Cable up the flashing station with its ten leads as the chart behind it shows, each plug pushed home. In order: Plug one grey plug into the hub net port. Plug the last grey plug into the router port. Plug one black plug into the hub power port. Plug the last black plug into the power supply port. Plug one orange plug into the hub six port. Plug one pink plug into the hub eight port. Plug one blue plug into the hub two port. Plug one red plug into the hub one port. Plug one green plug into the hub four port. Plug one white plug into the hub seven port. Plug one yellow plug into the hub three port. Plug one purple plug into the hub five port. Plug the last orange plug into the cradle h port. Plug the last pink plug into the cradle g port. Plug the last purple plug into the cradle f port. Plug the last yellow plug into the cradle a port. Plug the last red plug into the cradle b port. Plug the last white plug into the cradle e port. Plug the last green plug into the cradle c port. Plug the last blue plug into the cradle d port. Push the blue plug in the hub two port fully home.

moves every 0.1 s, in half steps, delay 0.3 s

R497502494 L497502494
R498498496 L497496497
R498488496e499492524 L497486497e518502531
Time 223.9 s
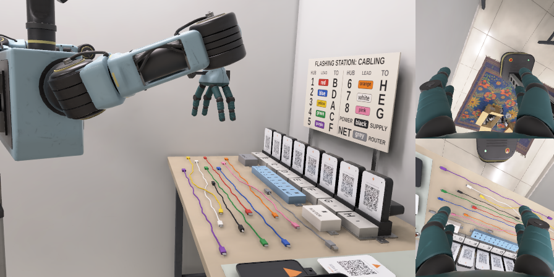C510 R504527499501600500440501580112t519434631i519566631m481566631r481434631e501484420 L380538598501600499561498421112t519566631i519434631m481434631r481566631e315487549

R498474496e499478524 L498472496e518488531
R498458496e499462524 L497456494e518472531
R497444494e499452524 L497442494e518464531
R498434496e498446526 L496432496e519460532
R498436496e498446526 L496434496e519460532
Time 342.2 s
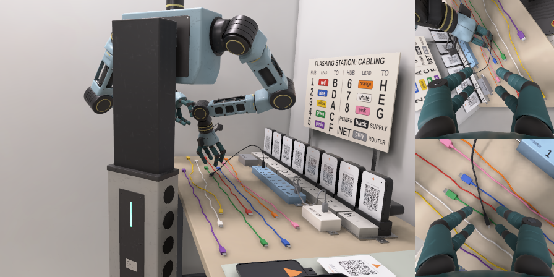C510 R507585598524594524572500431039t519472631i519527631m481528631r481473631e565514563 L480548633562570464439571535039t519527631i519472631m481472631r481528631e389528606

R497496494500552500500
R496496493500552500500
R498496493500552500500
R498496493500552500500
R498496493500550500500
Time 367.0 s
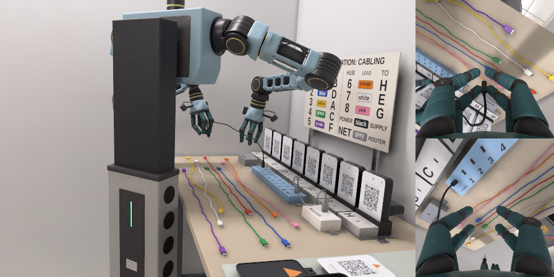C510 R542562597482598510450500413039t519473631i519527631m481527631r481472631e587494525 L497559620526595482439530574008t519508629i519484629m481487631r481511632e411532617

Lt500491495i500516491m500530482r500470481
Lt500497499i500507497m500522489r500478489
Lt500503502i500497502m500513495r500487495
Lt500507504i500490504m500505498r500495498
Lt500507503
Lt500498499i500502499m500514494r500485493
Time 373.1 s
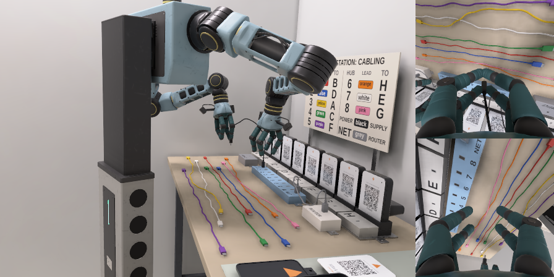C510 R550562550488598516418500442039t519473631i519527631m481527631r481472631e562495467 L519559590516595473475530592000t519502626i519492626m481489631r481509631e439532623

Lr500494498
Lt500492496i500511495m500522489r500478488
Lt500480488i500529483m500535477r500464476
Lt500476485i500534478m500540471r500460469
Lt500485491i500523485m500536475r500464474
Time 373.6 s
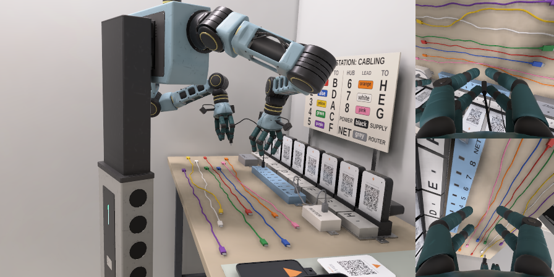C510 R550562550488598516418500442039t519473631i519527631m481527631r481472631e562495466 L519559590516595473476530592009t519508629i519483629m481488631r481511632e440532623

Lt500491495i500515492m500529483r500471482
Lt500498499i500506498m500521490r500479489
Lt500504502i500497502m500512495r500488495
Lt500508504i500490504m500505498r500495498
hold
Lt500498499i500502499m500514494r500486493
Lt500484491i500522488m500529483r500471482
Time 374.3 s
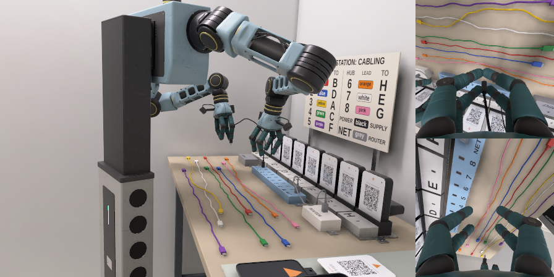C510 R550562550488598516418500442039t519473631i519527631m481527631r481472631e562495466 L519559590516595473476530592000t519504627i519490627m481488631r481510631e440532623

Lt500475484i500536476m500540470r500460469
Lt500481487i500529480
Lt500487492i500521488m500534478r500466477
Lt499493496i500512493m500527485r500473484
Lt499499500i500503499m500518492r500482491
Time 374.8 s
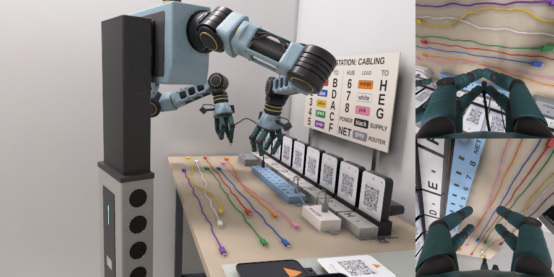C510 R550562550488598516418500442039t519473631i519527631m481527631r481472631e562495466 L519559590516595473476530592000t519501626i519492626m481489631r481509631e440532623

Lt500506503i500493503m500509497r500491497
Lt500508503i500490503m500505498r500495498
R497500503 L497500503t500506503i500491503
R493502516503506500500 L502500518501500501500t500493496i500510495m500521490r500479489
R491504536506514500500 L510500539506502503500t500480488i500528484m500534478r500466477
R487508564510526501500 L521502574509502505500t500476484i500535477m500540470r500460469
R482512590513536501500 L529502604513504507500t500485491i500524485m500537474r500463474
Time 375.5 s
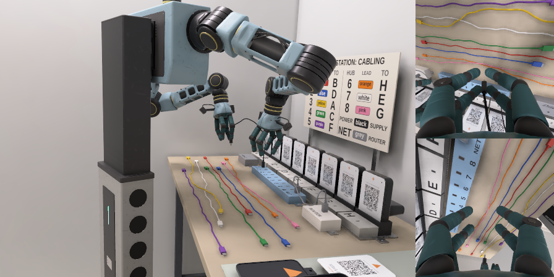C510 R550562550488598516418500442039t519473631i519527631m481527631r481472631e562495466 L519559590516595473476530592009t519509629i519484629m481487631r481511631e440532623

R477514607514544502500 L534502625514504508500t500491495i500515491m500530482r500470481
R474514615517548502500 L536502635517504508500t500497499i500506497m500522489r500478489
R474514618518550501500 L536502637519504509500t500503502i500497502m500513495r500487495
R474514618520550502500 L536502637519504509500t500508504i500490504m500505498r500495498
R473516617520550502500 L537502636519504509500
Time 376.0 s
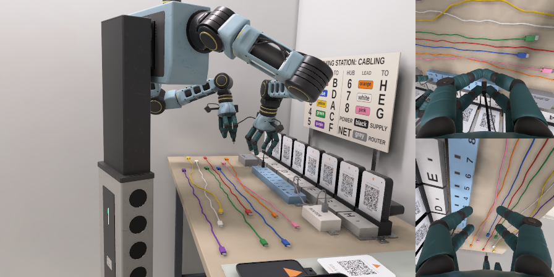C510 R548564563491597524410502457039t519473631i519527631m481527631r481472631e562501475 L523560604512597479476524594000t519502626i519492625m481489631r481509631e444529629

R473516620520550502500 L537502636519502509500t500499500i500501500m500513495r500487494
R473516620518550501500 L537504636520502508500t500485493i500520490m500528485r500472484
R473516620518550501500 L535508632519502506500t500476485i500534478m500540472r500461471
R473514617518548501500 L533530611516504507500t500480486i500530479m500540470r500460469
R474514613518546501500 L531554584513502504500t500487492i500520488m500534478r500466477
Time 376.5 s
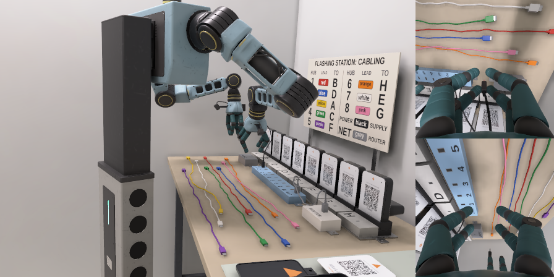C510 R544568587499593537400503491039t519473631i519527631m481527631r481472631e559513492 L531561632505599490478511597008t519508629i519484629m481488631r481510631e453521637

R478510594517540499500 L529576551509502503500t500494496i500511494m500526485r500474484
R483508571514530500500 L526584527t500500499i500502499m500517492r500482491
R489504541508520500500 L524574509t500506503i500493503m500507497r500492497
R494502519506510500500 L523556502t500507503i500490504m500505498r500494498
L518536498r500494498
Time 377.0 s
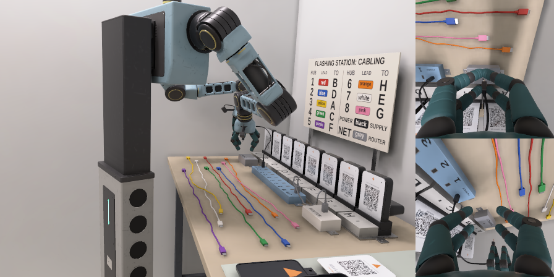C510 R540571611512588545403501523039t519473631i519527631m481527631r481472631e549521511 L538568654500600498479502598000t519502626i519491626m481489631r481510631e463515640

L513520495t500493496i500510495m500521490r500479489
L506510497t500480489i500528484m500534478r500466477
R499498499 Lt500476485i500535477m500540470r500460469
Lt500484491i500524485m500537474r500463473
L500500497t500491495i500516491m500530482r500470481
